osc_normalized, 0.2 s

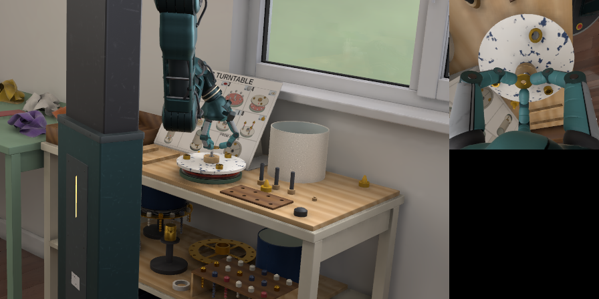R 380 247 881, 1 -1 -100, -82 58 -1, 25, tips 0 -22 136, 18 10 136, -18 10 136. Base. Camera -869 -1530 1449, 57 78 -25, 82 -57 6

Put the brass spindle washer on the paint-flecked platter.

[-0.014, 0.026, -0.039, 0.000, 0.000, 0.000, 0.86, 0.000, 0.000, 0.000, 0.000, 0.000, 0.000, 0.000, 0.000, 0.000, 0.000, 0.000, 0.000]
